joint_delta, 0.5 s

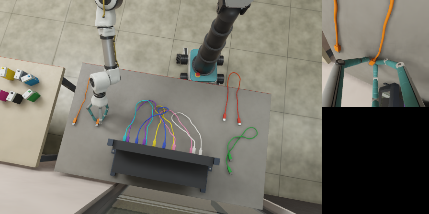R joints 29 73 -68 76 45 -20 -41, 562 -689 14, 56 -17 -81, 26 97 -3, 17, tips 0 -29 199, 6 4 199, -7 5 199. Torso joints 543. Base. Camera 713 -331 1218, -20 -1 -98, -3 100 0

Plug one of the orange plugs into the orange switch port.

R500499500499500500500483t500528493i488491493m511492494 B500500500
